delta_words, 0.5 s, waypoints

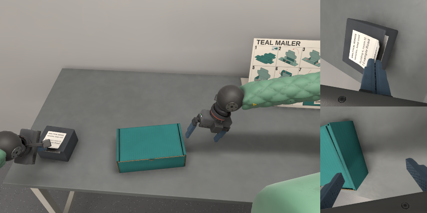R 149 831 622, -34 94 -4, 93 35 9, 110. L -433 818 571, 10 82 56, -14 57 -81, 0. Base. Camera 933, -1 73 68, 100 1 0

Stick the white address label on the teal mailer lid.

R right 0 L right 6 up 78 away 15 tipaway 0 B500500500
